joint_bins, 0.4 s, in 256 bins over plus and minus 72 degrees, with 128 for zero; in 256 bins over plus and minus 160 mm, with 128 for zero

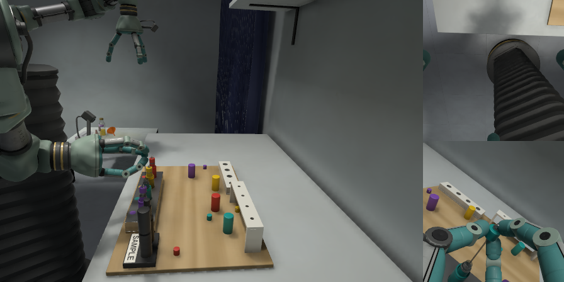R joints 4 88 -89 131 -38 -110 -98, 295 -469 163, 97 -22 -11, -22 -98 2, 11, tips 0 -14 146, 12 7 146, -12 7 145. L joints 106 10 -85 92 -114 119 -46, 452 -25 360, 0 0 -100, 0 -100 0, 142, tips 0 82 147, 71 -41 147, -71 -41 147. Torso joints 480. Base. Camera 76 -1011 400, 58 74 -33, 79 -61 4

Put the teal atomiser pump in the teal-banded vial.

128 126 128 125 128 128 129 0 128 128 128 128 128 128 127 127 128 128 128 128 128 128 128 128 255 128 128 128 128 128 128 128 128 128 128 128 128 128
